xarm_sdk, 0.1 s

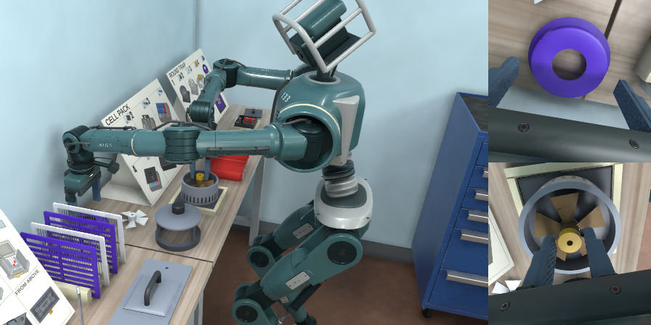R 354 97 92, -1 0 -100, -100 -10 1, 32. L 609 331 65, -1 0 -100, 0 100 0, 110. Base. Camera 13 1313 807, 15 -87 -47, -98 -20 7
right.set_servo_cartesian([353.8, 97.3, 92.1, 179.7, 0.3, -84.5])
right.set_gripper_position(249)
left.set_servo_cartesian([609.5, 330.8, 65.0, -180.0, -0.4, 179.8])
left.set_gripper_position(848)
base.move(0.0, 0.0, 0.0)

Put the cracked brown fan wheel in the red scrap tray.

right.set_servo_cartesian([353.8, 97.2, 92.1, 179.7, 0.3, -111.5])
left.set_servo_cartesian([609.5, 330.7, 65.1, -180.0, -0.4, 179.8])
base.move(-0.1, 0.0, 0.0)
